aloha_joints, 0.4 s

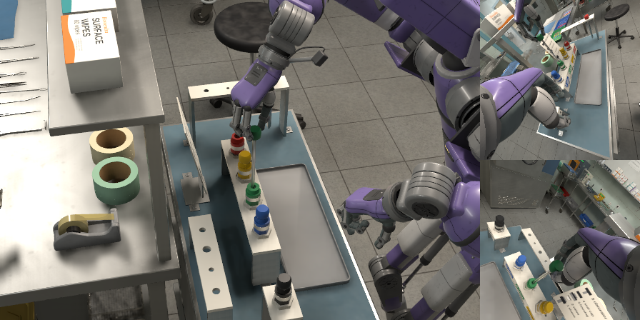R joints 145 18 -98 88 96 -65 43, 523 65 325, 1 -1 -100, 86 51 0, 22, tips 15 28 125, 24 66 126, 7 64 126, -10 42 58. L joints 144 91 -95 113 119 -83 -28, 369 331 273, 0 0 -100, -58 82 0, 40, tips 15 -19 125, 23 -74 125, 6 -75 126, -10 -40 66. Torso joints 463. Base. Camera 773 1155 1268, -15 -72 -68, -98 19 1
[2.516, 1.591, -1.650, 1.971, 2.075, -1.447, -0.481, 0.42, 0.015, -0.019, 0.125, 0.023, -0.074, 0.125, 0.006, -0.075, 0.126, -0.010, -0.040, 0.066, 2.523, 0.308, -1.713, 1.543, 1.671, -1.133, 0.754, 0.22, 0.015, 0.028, 0.125, 0.024, 0.066, 0.126, 0.007, 0.064, 0.126, -0.010, 0.042, 0.058, 0.463, 0.000, 0.000, 0.000]

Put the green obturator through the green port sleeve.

[2.516, 1.591, -1.650, 1.971, 2.075, -1.448, -0.481, 0.42, 0.015, -0.020, 0.125, 0.023, -0.075, 0.126, 0.006, -0.075, 0.126, -0.010, -0.040, 0.066, 2.473, 0.327, -1.781, 1.640, 1.576, -1.046, 0.845, 0.07, 0.016, 0.036, 0.123, 0.023, 0.061, 0.124, 0.007, 0.060, 0.124, -0.010, 0.042, 0.058, 0.462, 0.000, 0.000, 0.000]
